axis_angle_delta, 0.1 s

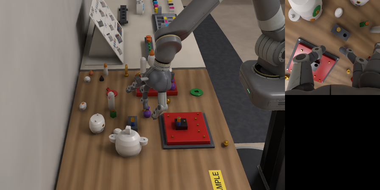R 571 198 83, 21 5 -98, 46 -89 5, 43, tips 0 -34 176, 30 125 157, 0 32 178, -30 122 160. Base. Camera 647 1365 904, -3 -84 -54, -100 4 0

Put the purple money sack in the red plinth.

position: 0.4 -2.0 0.0; rotation: -0.12 0.23 0.97 12.4; gripper: 4.3; thumb: 0.0 0.0 0.0; index: 0.0 0.0 0.0; middle: 0.0 0.0 0.0; ring: 0.0 0.4 -0.4
base: 0.0 0.0 0.0
